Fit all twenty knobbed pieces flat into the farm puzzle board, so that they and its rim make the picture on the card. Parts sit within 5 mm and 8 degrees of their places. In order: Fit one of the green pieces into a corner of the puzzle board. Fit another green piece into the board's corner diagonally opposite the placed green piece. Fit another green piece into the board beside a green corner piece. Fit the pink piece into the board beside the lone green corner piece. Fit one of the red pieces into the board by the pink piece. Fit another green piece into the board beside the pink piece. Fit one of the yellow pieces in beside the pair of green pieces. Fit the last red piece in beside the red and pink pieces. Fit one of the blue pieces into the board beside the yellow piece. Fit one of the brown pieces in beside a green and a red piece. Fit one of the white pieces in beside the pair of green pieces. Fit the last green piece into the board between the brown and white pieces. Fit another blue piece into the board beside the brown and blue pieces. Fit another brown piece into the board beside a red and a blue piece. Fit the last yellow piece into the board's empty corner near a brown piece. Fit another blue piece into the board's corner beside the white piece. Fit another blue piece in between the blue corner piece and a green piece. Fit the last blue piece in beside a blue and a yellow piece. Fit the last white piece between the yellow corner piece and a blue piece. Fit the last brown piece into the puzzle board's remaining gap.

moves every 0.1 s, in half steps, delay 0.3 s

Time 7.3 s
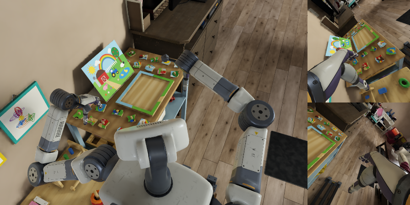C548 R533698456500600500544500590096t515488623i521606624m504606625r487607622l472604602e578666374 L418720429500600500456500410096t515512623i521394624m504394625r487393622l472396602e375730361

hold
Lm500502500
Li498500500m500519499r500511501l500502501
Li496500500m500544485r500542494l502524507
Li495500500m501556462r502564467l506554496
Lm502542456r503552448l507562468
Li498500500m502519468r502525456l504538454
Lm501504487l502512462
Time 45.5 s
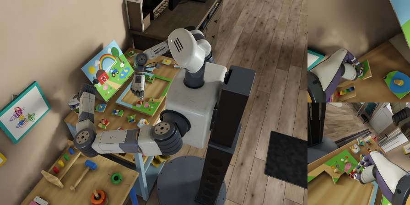C548 R471759494499600496479496402008t516531624i516563625m507544566r490540559l478541553e544702554 L384761477496600501590504457000t515465624i516442625m507456569r490460561l479460555e423712384

R577500609500546500500m499500502r500500502 L631498536499548497500
R576502611500546500500m500500502r500500502l501499503 L631500537498550499500
R574502610500546500500m500500502r500500502 L630500539500548500500m500499497r499499499l500499499
R575502613500546500500r500500502l500500501 L632502538501550498500e507502532
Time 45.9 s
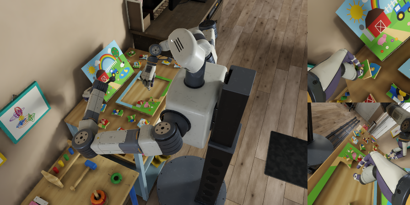C548 R485758513498600496451496413008t515530624i515564625m506543572r490540563l479539557e569693554 L408757484497600503572504431000t515464624i516442625m507456566r490459558l479459553e422710381

R576500611500546500500e578462457 L631500537501548498500
R576500611501546498500e569470457 L631498537500550500500r500499499l500500499
R576500611501546498500 L631500537500548500500
R576500611500546500500 L631500537500548500500
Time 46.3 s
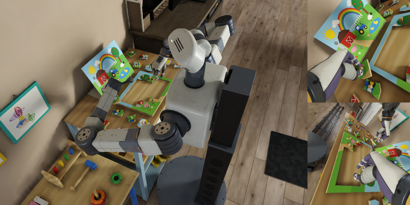C548 R501758538497600497424495435008t515530624i515564625m506543574r490540566l479539559e594682544 L436756492498600504543504410001t515464624i516442625m507455563r490458557l478458552e424711388

R576502611500546500500 L631502537499548497500
R573506608500546500500 L631500537501548498500
R568510600503542499500 L626500537501548498500e530496567
R560516588503538499500 L619502534500548500500
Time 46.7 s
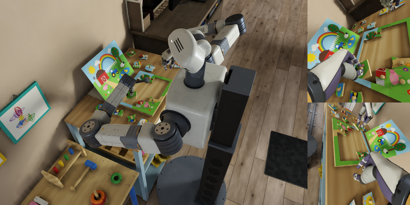C548 R516758559496600498408495462008t515530624i515564625m506543574r490540566l479539560e604677537 L462757499499600504511504401001t515464624i516442625m507455563r490458556l478458551e428712398

R544518565501530498500 L599514529500544500500
R530520545500522500500 L580530522500538500500
R514512522 L550540515501526498500
L527538508501514498500
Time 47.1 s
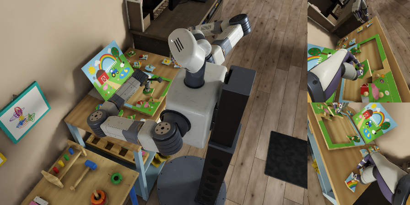C548 R528761577496600499401496487008t515530624i515564625m506543574r490540566l479539560e606676535 L485757506500600504480504402001t515464624i516442625m507455563r490458556l478458551e434712411

L510528502501506498500
hold
R500500500
hold
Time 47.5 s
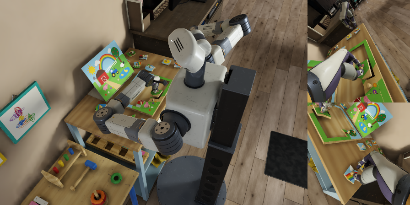C548 R529762579496600499400496491008t515530624i515564625m506543574r490540566l479539560e606677535 L492764508501600504468504405001t515464624i516442625m507455563r490458556l478458551e437715415

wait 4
Lt503488496r500499500
R498500499
hold
hold
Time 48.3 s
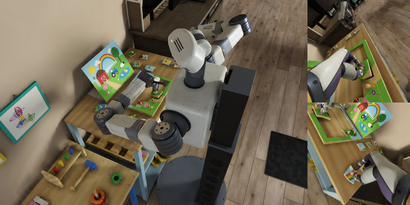C548 R529762579496600499400496491008t515530624i515564625m506543574r490540566l479539560e606677535 L492765508502600504468504406001t515464624i516442625m507455563r490458556l478458551e437716414

hold
R499512502 L500504500500494500500
R501526503t500501500i500499500 L498508499500488500500e507518499
R502536501t500505499i500495499m500500499r500500499l500500499 L500514500500488500500e508522497
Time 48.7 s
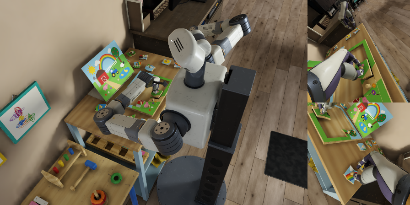C548 R529762579496600499400496491008t515530624i515564625m506543574r490540566l479539560e606677535 L492765508502600504468504406001t516464624i516442625m507455563r490457556l478458551e437716414

R502536501t500505500i500495500m500501500r499500500l500501500 L500516500e506518496
R500528500i500495500r499500500l500500501 L502514496
R498518499t500503500i501496500m500500501r500500501l500500501 L503510495t501492498i501508498
Rt500501500i500499500 L503508495t500497499i500503499
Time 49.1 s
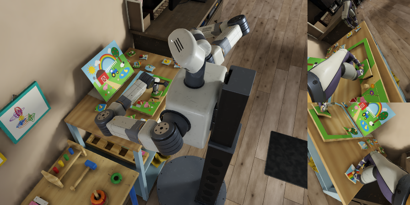C548 R529767580496600499400496491005t515532624i516561625m506543574r490540566l479539559e605678536 L492766508501600504473504404001t516464624i516442625m507455563r490457556l478458551e438718414

R500502500t500505498i501495498m500500499r501500499l500500499 Lt500501500i500499500
Rt501509497i501492497m500500497r500500497l501500497 Lt501503500i500497500
R500498500500502500500t501511496i502490496 L500498500t501504500i500496500
R498482499500510500500m500500497r500500497l501501497 L496482498500504500500
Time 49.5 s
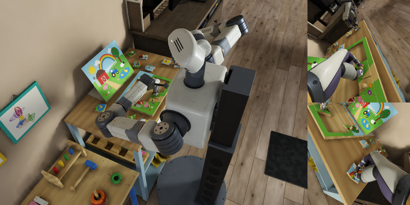C548 R529770579496600499400496491002t515534625i516559626m506544574r490540566l478539560e604679537 L492768507501600504474504404002t515465624i516441626m507455563r490457556l478458551e438720413

R495462496500518500500m500500497r500500497l501501497 L491464496500508500500t500503500m500500502r500501502l500501501
R482448487501534498500i501490497m500500497 L475450484500514500500t499502500i499499500m500503504r500500504l501503503
R468448478501546498500m500500497r500500497l500500498 L460448472500518500500m500501505r500501504l501502505
R465460477500542500500m500500497r500500497l500500498 L455464470500516500500m500502505
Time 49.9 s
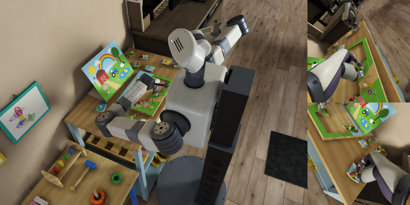C548 R529769580496600499400496495000t515535624i517558625m506544571r490540563l479540557e604679537 L492767507501600504472504404007t516468624i516437626m507455563r490457556l478458551e438719413

R469476481502530501500 L463484476500512500500m499500507r500503504l500500502
R476488486500520500500m500500497r500501497l500501498 L471500482498508499500r500502504l500499503
R476492486500518500500e481470507 L473500483498508499500m500499504r500501504
R476492486500520500500e479470508 L469500481500508500500r500500502l500500503
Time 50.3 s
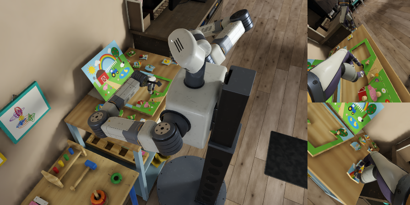C548 R523759576496600501403496522001t515535624i516557625m506544567r490540559l479540553e606668534 L484758502502600504462505408008t515470624i515436626m507457569r490459561l479461556e432713407

R479490488502522501500m500501498r499501499l500501499 L470500479500508500500m500499502r500500502
R479490488502522501500e447434513 L470500479500508500500
R476494480497516501500e453446511 L469500481500508500500
R472498476496514500500m500500499r500501499e481488508 L469500481500506500500l501500501
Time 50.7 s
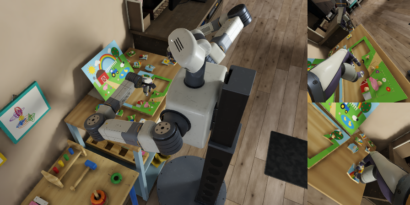C548 R519758573497600502406496533001t515535624i516557625m506544565r490541557l479541552e603663535 L479758499502600504457504410008t515470624i515436626m507457573r490460565l478460558e430712403

R474500481497518501500e512526503 L469500481500506500500
R475498488502520501500e523542502 L472500480500506500500
R476500489502520501500e522550504 L472500480500508500500
R476500486502518501500e515544505 L472502480498508499500
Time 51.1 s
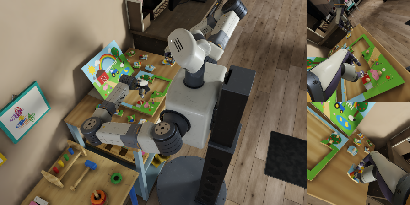C548 R514757569497600501411497545001t515535624i516557625m507545563r490542556l478542551e596657537 L473758494502600504453504412009t515470624i515436626m506456574r490460566l479461560e427711397

R476500484500518500500e507538508 L469500481498506499500
R476500484500518500500 L469500481500506500500
R466500477500524500500 L457500473500510500500
R440502463501542498500 L426502450500518500500
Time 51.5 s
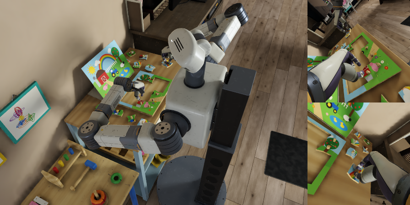C548 R510757567496600502416496554001t515535624i516557625m507545563r490542556l478542551e599663537 L468758491502600503449504414009t515470624i515436626m506456574r490460566l479461560e425711393

R413500446501560498500 L394502430500524500500
R397498438502572501500 L377500420500528500500
R397498436502574501500 L375500419500530500500
R401500438500572500500 L379502419498530499500e493492450
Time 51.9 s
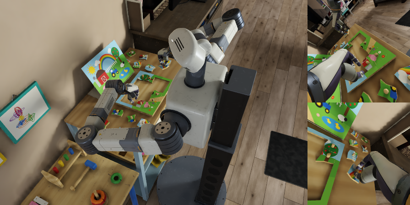C548 R502757562497600502430497571001t515535624i516557625m507545563r490542556l478542551e597672541 L457758484502600503442504419009t515470624i515436626m506456574r490460566l479461560e424711387

R404502437501572498500 L384506423498528499500e495490460
R406502438501572498500 L392510429500526500500
R413506441499570497500e319578485 L408516441499522502500
R425520449499562497500e341518485 L435520456499518502500
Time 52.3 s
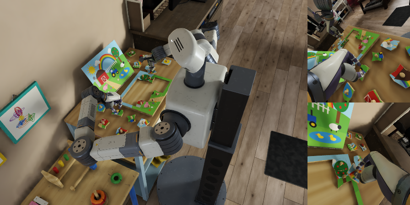C548 R482757550498600504471496596001t515535624i516557625m507545563r490542556l478542551e573695553 L434759468503600503427504431009t515470624i515436626m506456574r490460566l479461560e422711373

R445532463501550498500e375478488 L462516473499512502500
R467538480501532498500e420472491 L484510488
R486534491500520500500e459486494
R497522496e484496497
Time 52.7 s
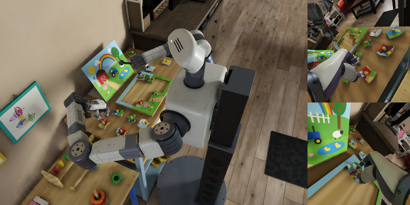C548 R465760538501600504518496598001t515535624i516557625m507545563r490542556l478542551e533709551 L417762457503600503418504443009t515470624i515436626m506456574r490460566l479461560e422711369

Rt502510497r500501500
L500500500
hold
hold
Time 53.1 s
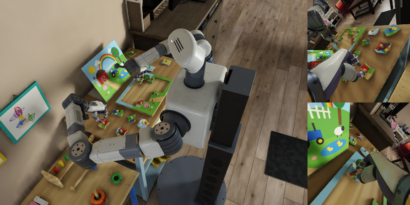C548 R464765537501600504527495596001t515535624i516557625m507545563r490542556l478542551e528707550 L416762456503600502418504443009t515470624i515436626m506456574r490460566l479461560e422711369

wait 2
R498504499500502500500 L500512500
R497508501e492494498 L497526501i500501500
R497514501500502500500 L497536501t500496499i501505499m500500499r500500499l500500499
R497516501500502500500 L497536501t500496500i501505500m500501500r499500500l500501500
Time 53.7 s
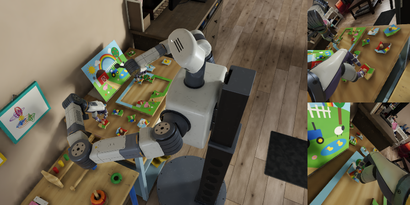C548 R464765537501600504526496596001t516535624i516557625m507545563r490543556l478542551e528707550 L416763456503600502418504443009t515470624i515436626m506456574r490460566l479461560e422711369

R499514502 L500528500i500505500r499500500
R497510505t501507498i501492497 L500518500t500497501i500503501r500500501
R499506506t500503499i500497499 L500508500t500501500i500505500
Rt500499500i500501500 Lt500498499i501503499l500499500
